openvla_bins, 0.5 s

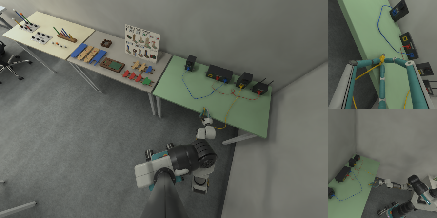R 401 14 1169, 15 -61 78, 89 -26 -37, 14, tips 0 -13 199, 11 7 199, -11 7 199. Base. Camera 1099, 0 -40 -92

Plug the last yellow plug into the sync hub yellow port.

128 131 133 128 128 127 21 128 128 128 128 128 128 128 128 128 128 128 128
